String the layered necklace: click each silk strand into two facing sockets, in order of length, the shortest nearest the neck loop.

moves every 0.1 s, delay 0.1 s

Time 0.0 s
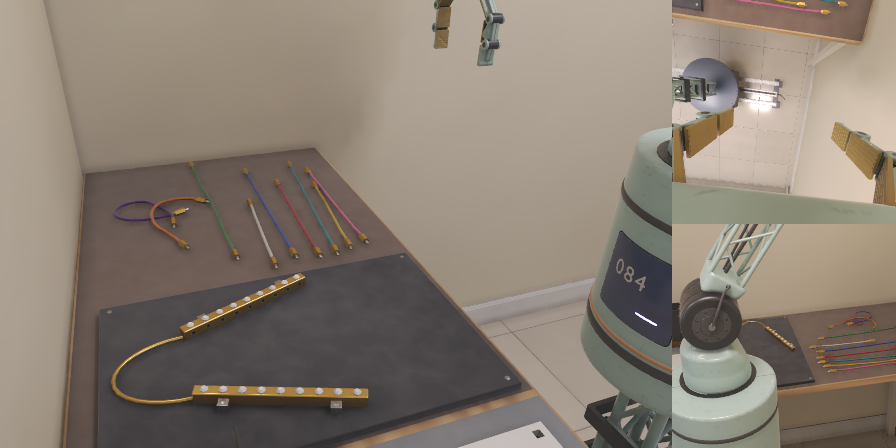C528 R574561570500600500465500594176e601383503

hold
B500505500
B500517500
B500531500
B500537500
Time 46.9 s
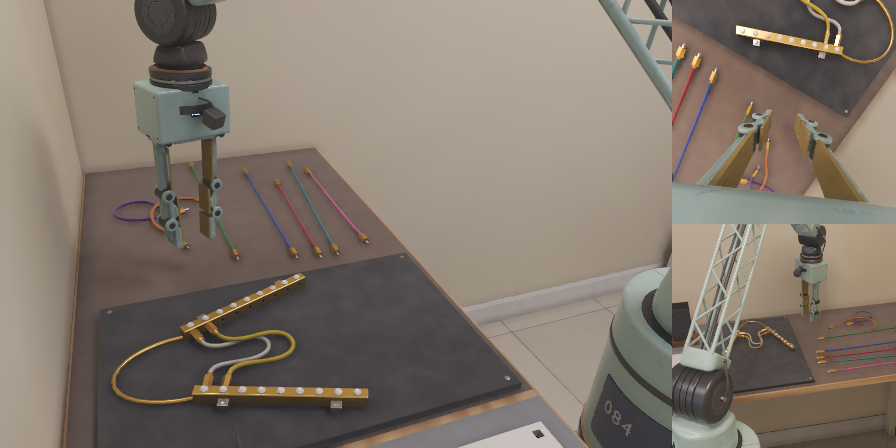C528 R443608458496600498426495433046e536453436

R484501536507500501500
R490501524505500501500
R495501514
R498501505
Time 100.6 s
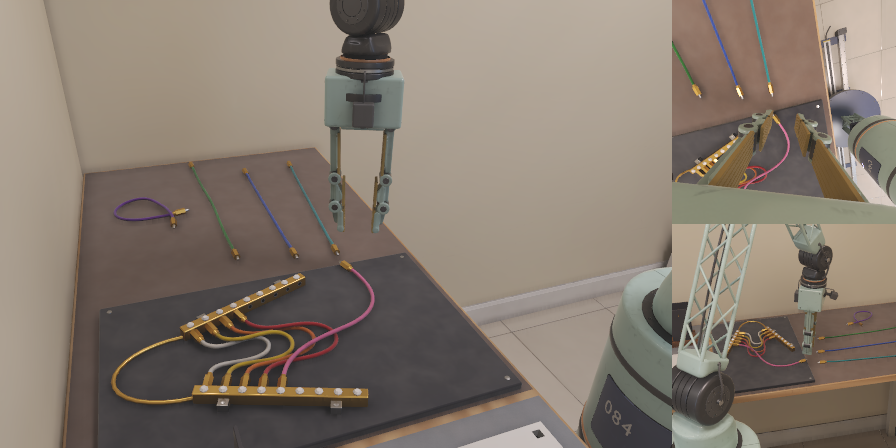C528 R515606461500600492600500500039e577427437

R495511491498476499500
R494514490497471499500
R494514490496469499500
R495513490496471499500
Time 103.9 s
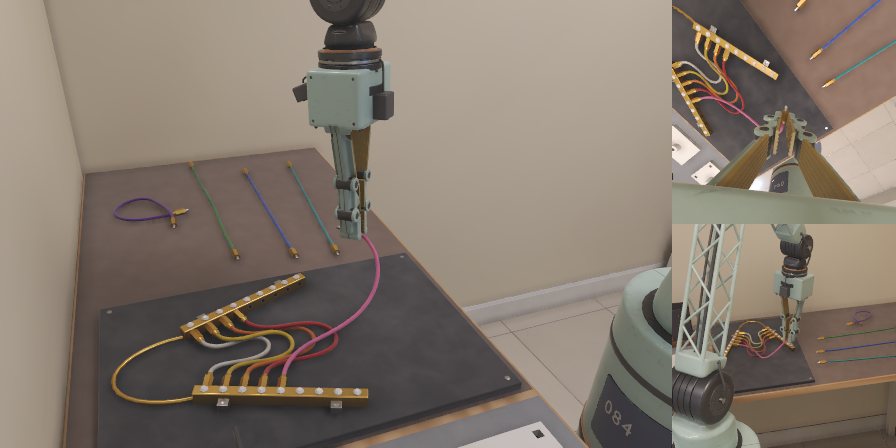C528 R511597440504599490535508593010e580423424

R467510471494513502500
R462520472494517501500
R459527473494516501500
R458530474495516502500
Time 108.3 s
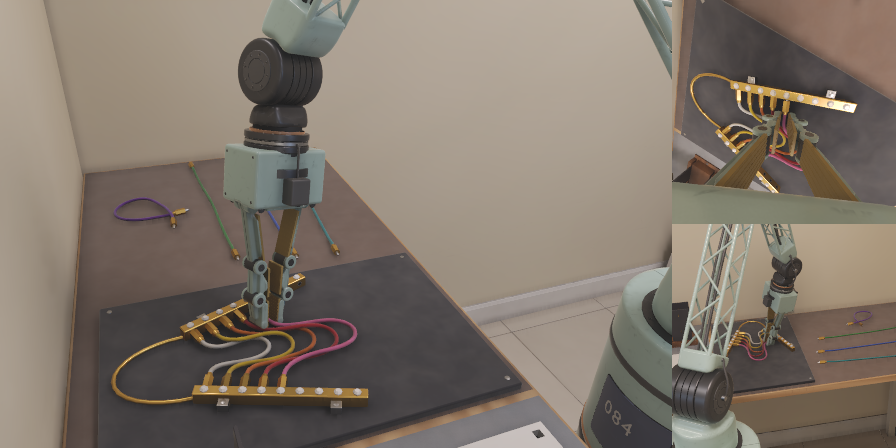C528 R481622416493596474573522564007e548441425

hold
hold
R501500500
R498500503
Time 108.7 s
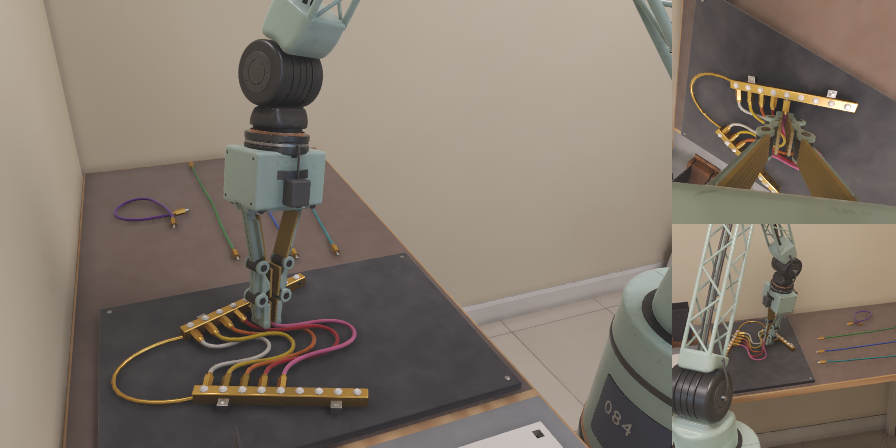C528 R481622416494596474573522564006e548441425

R496500505
R493501508
R491501510
hold
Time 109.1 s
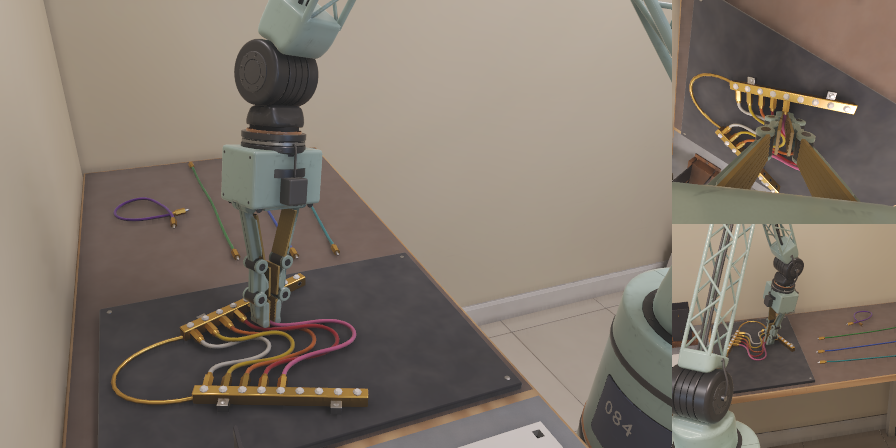C528 R480622416495596472573522564006e546442426

hold
R494500505
R496500504
R496499504
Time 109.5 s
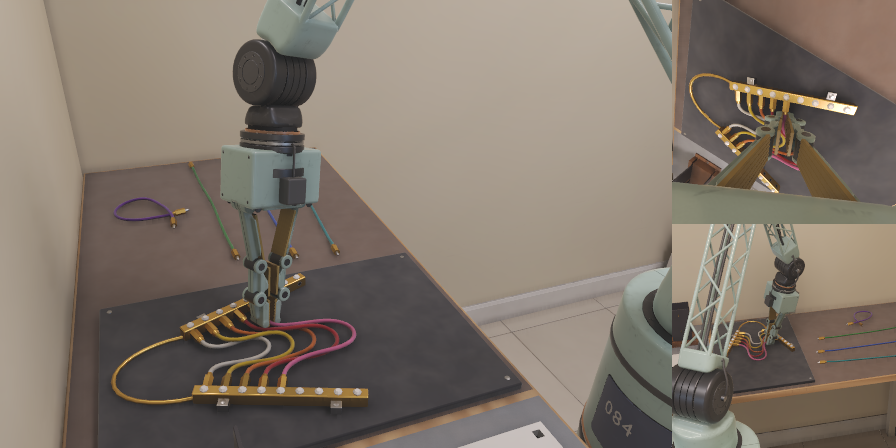C528 R480622416495596472573522564006e547442426

hold
hold
R498499503
R499500501501501502510
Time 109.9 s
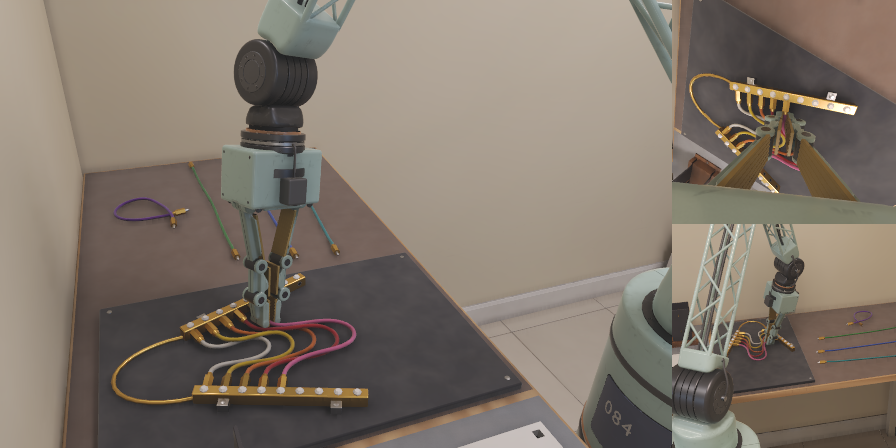C528 R480622416495596473573522564006e547442426

R500499501501501501506
hold
R499500501501500500500
hold
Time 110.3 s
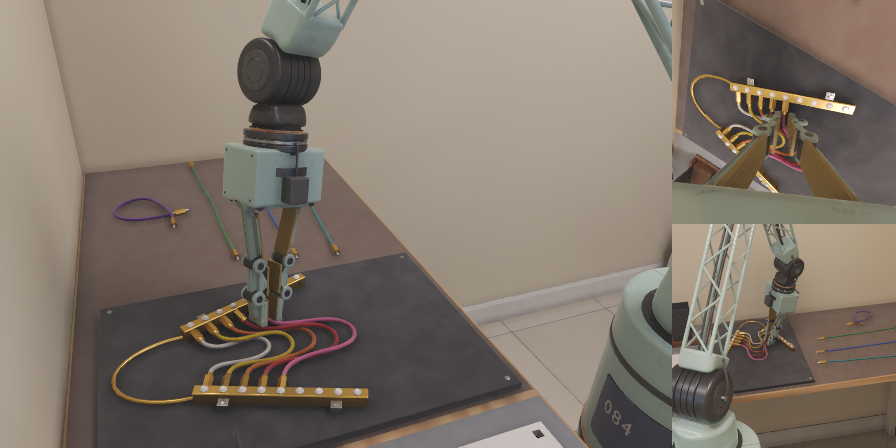C528 R480622417494596473574523564012e548441426

hold
R500500500
R500494501
R501486504501501500533
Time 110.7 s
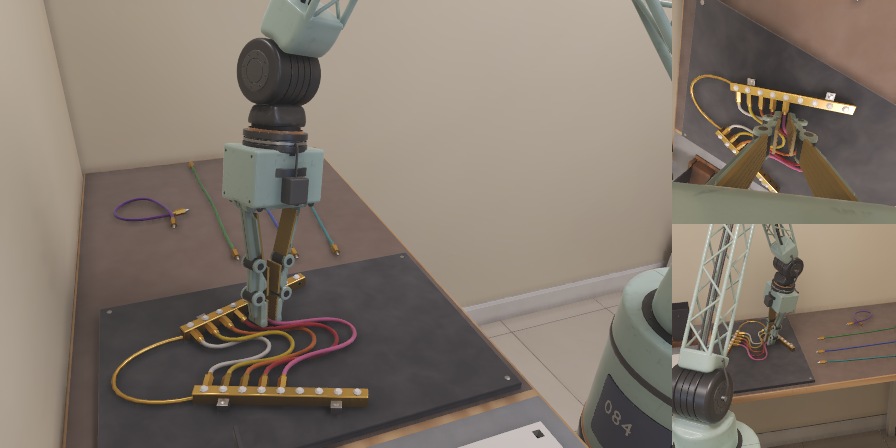C528 R480621417494596474574522564012e548441426

R500474510
R497468516502502499500
R493473520502503498500
R488485522503504498500
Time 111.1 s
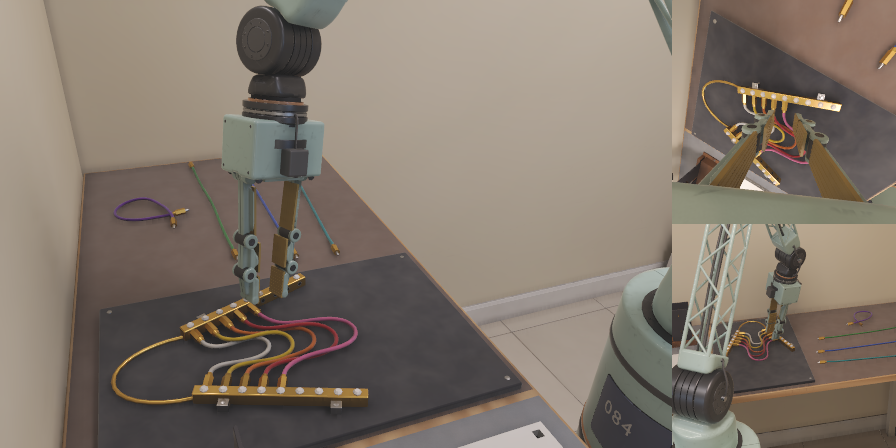C528 R479610422493597476576521562045e556436426

R481495528504505499500
R475498535505506499500
R470500541506506499500
R467501544506507499500
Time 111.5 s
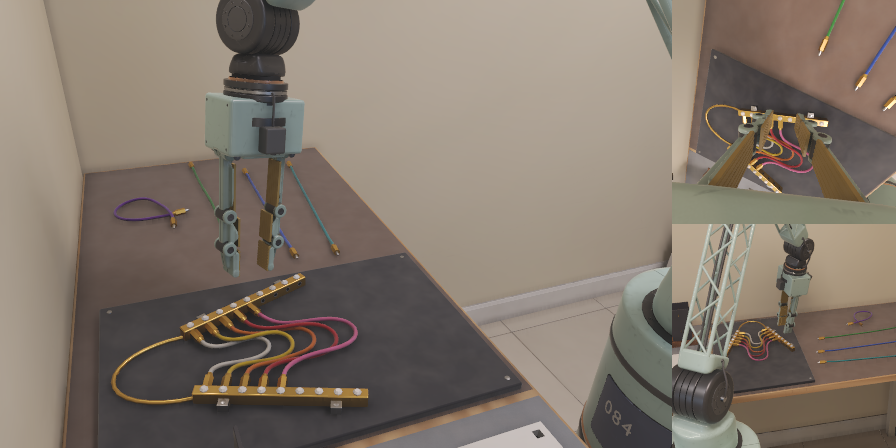C528 R469609436494598482580515557045e552439430

R467500545506507500500
R467500545507507500500
R467501545507507500500
R467501545507507500500
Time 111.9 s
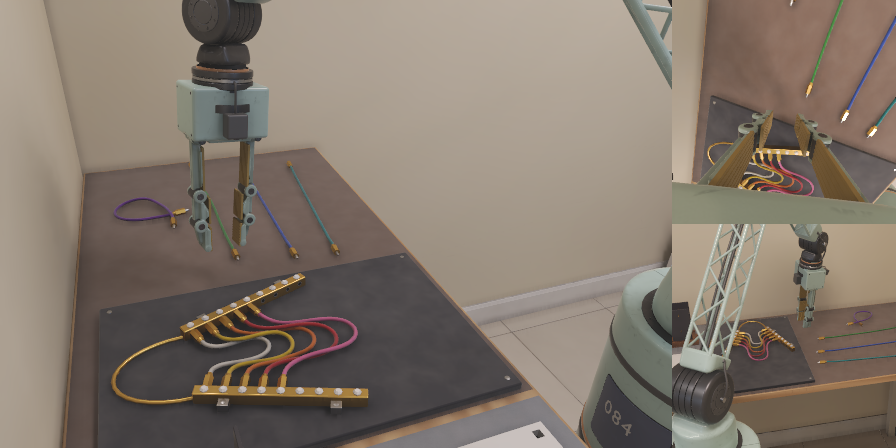C528 R456608453495599490586510550045e544446436

R466501546507507500500
R467500545507507500500
R466501545508507500500
R467501545508507500500
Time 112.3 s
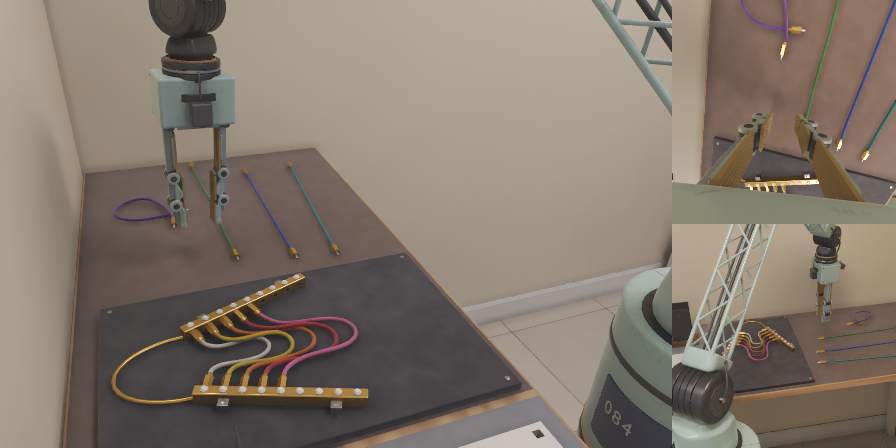C528 R442608472496600498590505542045e536454442

R466501544507507500500
R468500544507507501500
R471501539507506501500
R476501533506505501500
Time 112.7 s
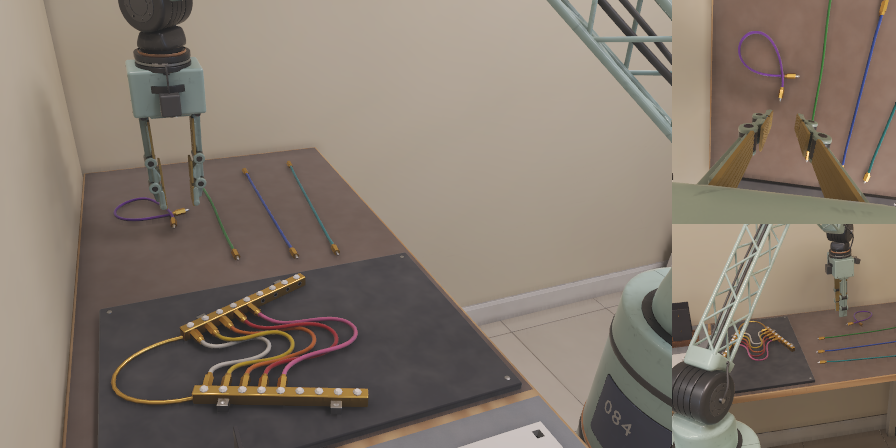C528 R429608489497600505594501534045e527465448

R483501522505503501500
R491500512
R497500504
hold
